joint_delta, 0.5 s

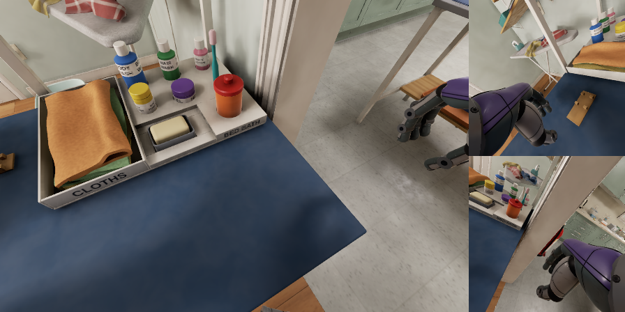R joints 113 87 -61 144 81 -71 39, 405 -228 122, 0 0 -100, 94 35 0, 34, tips 15 22 124, 21 71 126, 4 71 125, -12 72 122. L joints -7 52 87 105 79 -93 -15, 269 603 107, 1 0 -100, -98 -20 -1, 36, tips 15 -22 124, 24 -72 126, 7 -72 125, -10 -40 66. Torso joints 266. Base. Head 8 56. Camera 198 10 355, 55 8 -83, 14 -99 0

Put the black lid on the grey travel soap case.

R500500500500500499500500t500499500i500500500m500500500r500500500 L487494547372435523456499t500500500i500500500m500500499r500500500 B500500500 E500499
